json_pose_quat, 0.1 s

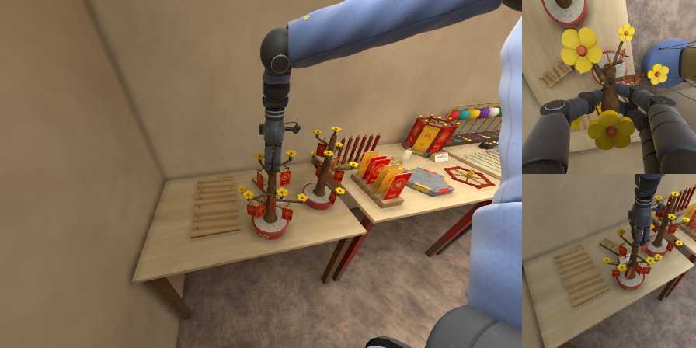R 659 -176 361, 0 0 -100, -96 28 0, 15, tips 0 -21 176, 15 19 178, -15 15 178. Base. Head -12 37. Camera 141 -23 727, 78 -17 -60, -21 -98 0
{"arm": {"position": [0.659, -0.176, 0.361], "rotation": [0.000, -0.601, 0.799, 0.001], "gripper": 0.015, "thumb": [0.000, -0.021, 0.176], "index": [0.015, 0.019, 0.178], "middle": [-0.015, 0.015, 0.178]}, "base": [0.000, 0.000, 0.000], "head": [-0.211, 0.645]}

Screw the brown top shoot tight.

{"arm": {"position": [0.659, -0.176, 0.362], "rotation": [0.001, -0.600, 0.800, 0.001], "gripper": 0.000, "thumb": [0.000, -0.016, 0.175], "index": [0.015, 0.015, 0.176], "middle": [-0.015, 0.012, 0.176]}, "head": [-0.209, 0.645]}
